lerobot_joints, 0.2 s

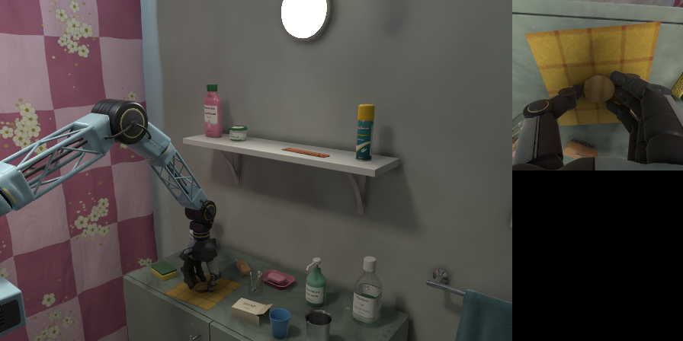R joints -4 64 1 80 -2 37 -84, 830 64 26, -1 0 -100, 0 100 0, 56, tips 0 -38 176, 30 29 178, 0 42 179, -30 29 177. Torso joints 664. Camera -119 -974 805, 75 62 -25, 64 -77 -1
{"j1.pos": -4.0, "j2.pos": 63.5, "j3.pos": 1.1, "j4.pos": 80.1, "j5.pos": -1.6, "j6.pos": 36.8, "j7.pos": -84.2, "grip.pos": 37, "thumb_x.pos": 0.0, "thumb_y.pos": -37.9, "thumb_z.pos": 176.1, "index_x.pos": 30.3, "index_y.pos": 29.3, "index_z.pos": 177.6, "middle_x.pos": 0.0, "middle_y.pos": 41.6, "middle_z.pos": 178.7, "ring_x.pos": -30.3, "ring_y.pos": 28.9, "ring_z.pos": 177.2, "t1.pos": 664.1}

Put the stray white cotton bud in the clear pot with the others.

{"j1.pos": -4.0, "j2.pos": 63.5, "j3.pos": 1.1, "j4.pos": 80.1, "j5.pos": -1.6, "j6.pos": 36.8, "j7.pos": -84.1, "grip.pos": 49, "thumb_x.pos": 0.0, "thumb_y.pos": -49.0, "thumb_z.pos": 176.1, "index_x.pos": 30.3, "index_y.pos": 45.3, "index_z.pos": 178.6, "middle_x.pos": 0.0, "middle_y.pos": 51.6, "middle_z.pos": 178.7, "ring_x.pos": -30.3, "ring_y.pos": 44.9, "ring_z.pos": 178.1, "t1.pos": 664.2}
